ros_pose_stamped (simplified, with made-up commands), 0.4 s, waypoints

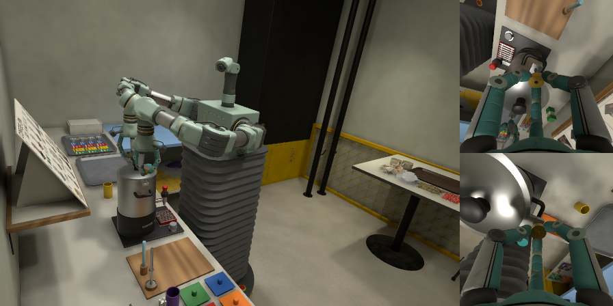R 466 -93 1080, 0 0 -100, -21 -98 0, 19, tips 0 -16 145, 21 10 147, -10 8 144. L 491 107 1093, 0 0 -100, 67 74 0, 21, tips 0 19 146, 16 -9 146, -16 -9 146. Base. Camera 909 1035 1573, -63 -69 -35, -77 63 12
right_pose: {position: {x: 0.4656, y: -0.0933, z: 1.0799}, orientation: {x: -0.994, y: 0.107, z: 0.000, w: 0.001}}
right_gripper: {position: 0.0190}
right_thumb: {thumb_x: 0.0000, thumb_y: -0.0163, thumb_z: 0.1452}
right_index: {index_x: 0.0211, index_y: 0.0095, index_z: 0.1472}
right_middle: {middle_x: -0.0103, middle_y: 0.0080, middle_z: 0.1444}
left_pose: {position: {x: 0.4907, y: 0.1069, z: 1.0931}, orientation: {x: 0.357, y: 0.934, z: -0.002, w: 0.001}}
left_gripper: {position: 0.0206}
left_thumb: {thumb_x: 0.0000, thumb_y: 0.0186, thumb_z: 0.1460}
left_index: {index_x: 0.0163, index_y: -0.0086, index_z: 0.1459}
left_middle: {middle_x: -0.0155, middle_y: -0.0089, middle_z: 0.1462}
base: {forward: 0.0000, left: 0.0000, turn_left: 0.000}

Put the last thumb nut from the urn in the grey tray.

right_pose: {position: {x: 0.4683, y: -0.1555, z: 1.1050}, orientation: {x: -0.984, y: 0.176, z: -0.001, w: 0.000}}
right_gripper: {position: 0.0036}
right_thumb: {thumb_x: 0.0010, thumb_y: -0.0068, thumb_z: 0.1407}
right_index: {index_x: 0.0010, index_y: -0.0025, index_z: 0.1352}
right_middle: {middle_x: -0.0028, middle_y: 0.0075, middle_z: 0.1414}
left_pose: {position: {x: 0.4881, y: 0.1948, z: 1.0987}, orientation: {x: 0.312, y: 0.950, z: -0.002, w: 0.001}}
left_gripper: {position: 0.0053}
left_thumb: {thumb_x: 0.0010, thumb_y: 0.0095, thumb_z: 0.1420}
left_index: {index_x: 0.0046, index_y: -0.0006, index_z: 0.1398}
left_middle: {middle_x: -0.0056, middle_y: -0.0038, middle_z: 0.1412}
base: {forward: -0.0001, left: -0.0001, turn_left: 0.000}
